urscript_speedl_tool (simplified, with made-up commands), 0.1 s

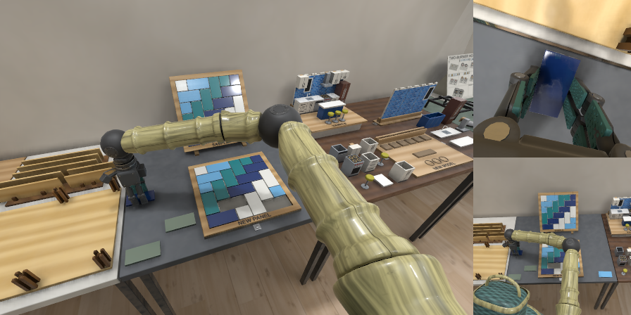R -358 601 524, 0 100 0, -31 0 95, 48. Base. Camera 628, 0 63 78, 100 0 0

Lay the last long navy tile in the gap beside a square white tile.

speedl(in_tool([-0.056, -0.022, -0.083, 0.00, 0.00, 0.00]), a=5)
rq_move(169)
set_base([0.000, 0.000, 0.00])
